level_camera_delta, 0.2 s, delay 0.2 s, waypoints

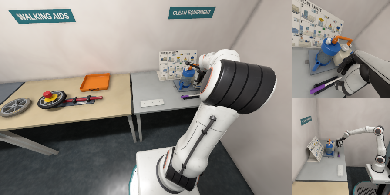R 416 524 637, 0 100 0, 63 0 77, 30, tips 22 40 176, 34 91 178, 9 91 178, -14 57 94, -31 56 84. Base. Camera 691, 0 74 68, 100 0 0

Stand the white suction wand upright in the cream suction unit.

R486536497501466500494t500502501i500500500m500499500r500501500l500500500 B500500500
